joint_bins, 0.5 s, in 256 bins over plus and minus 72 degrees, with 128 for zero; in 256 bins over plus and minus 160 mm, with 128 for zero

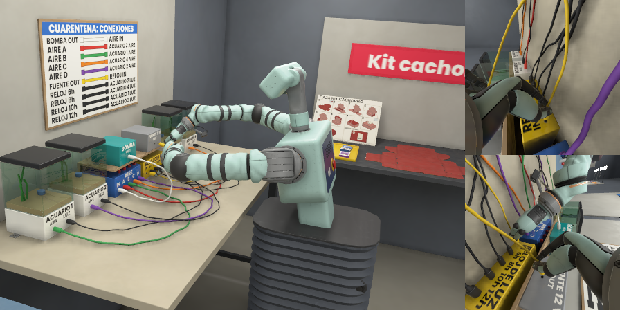R joints 89 63 -66 92 98 -44 -37, 670 -133 961, 67 -4 -75, 7 100 1, 0, tips 13 32 104, 13 48 105, 6 37 56. L joints 90 29 -75 73 66 -39 -12, 673 -63 852, 66 4 -75, -7 100 0, 0, tips 12 -31 104, 14 -47 105, 5 -37 56. Torso joints 164. Base. Camera -149 1464 1501, 29 -91 -30, -94 -33 7

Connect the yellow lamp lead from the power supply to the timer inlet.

127 125 129 121 131 128 122 0 128 128 128 128 128 128 128 128 128 129 127 128 124 131 130 124 0 128 128 128 128 128 128 128 128 128 128 128 128 128
